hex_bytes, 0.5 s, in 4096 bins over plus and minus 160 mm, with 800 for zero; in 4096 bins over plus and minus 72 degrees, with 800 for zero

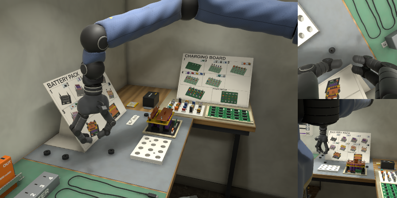R -194 440 746, -5 100 -1, -82 -5 -57, 24, tips 0 -24 158, 15 22 160, -15 22 160. Base. Camera 1320, 0 35 94, 100 -1 0

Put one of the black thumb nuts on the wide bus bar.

67CC1F8C780D7B9A33D7E800800800800800800800800800800800800
